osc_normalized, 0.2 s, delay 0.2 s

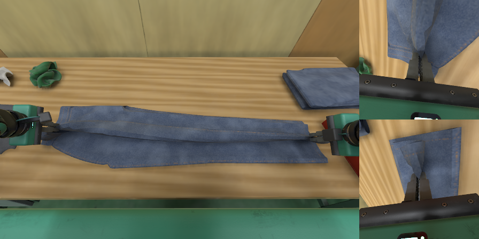R 403 -450 886, 47 0 -88, -88 1 -47, 4. L 440 430 891, 53 0 -85, -85 0 -53, 4. Base. Head 0 52. Camera 127 0 1335, 61 0 -79, 0 -100 0

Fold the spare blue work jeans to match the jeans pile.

[-0.047, -0.001, -0.083, 0.000, 0.000, 0.000, 1.00, -0.027, 0.003, -0.092, 0.005, -0.035, -0.002, 0.90, 0.000, 0.000, 0.000, 0.000, 0.000]
